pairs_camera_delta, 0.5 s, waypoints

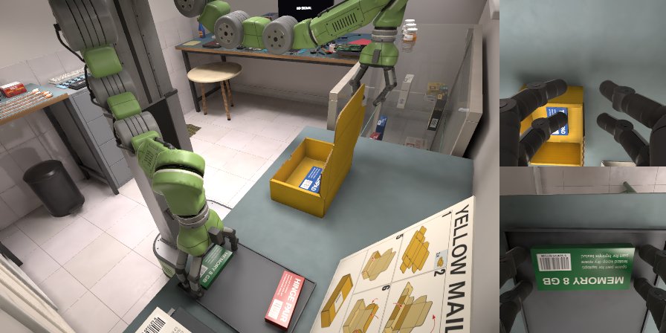R -84 214 597, 13 80 59, 53 -56 64, 105, tips 19 -60 147, 18 61 147, -18 61 147, -18 -61 147. L 344 -196 780, 0 86 51, 84 28 -47, 30, tips 18 23 147, 18 -23 147, -18 -23 147, -18 23 146. Base. Camera 544, -10 -79 -61

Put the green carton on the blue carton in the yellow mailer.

R: position x=+0 y=+0 z=+0 rotation rx=-0.5 ry=+0.3 rz=-0.2 grip=-26 thumb thumb_x=+0 thumb_y=+5 thumb_z=+0 index index_x=+0 index_y=-13 index_z=+1 middle middle_x=+0 middle_y=-14 middle_z=+1 ring ring_x=+0 ring_y=+14 ring_z=+1 | L: position x=+1 y=+0 z=+0 grip=+1 thumb thumb_x=+0 thumb_y=+0 thumb_z=+0 index index_x=+0 index_y=+1 index_z=-1 middle middle_x=+0 middle_y=+0 middle_z=+0 ring ring_x=+0 ring_y=+0 ring_z=+0 | base forward=+0 left=+0 turn_left=+0.0
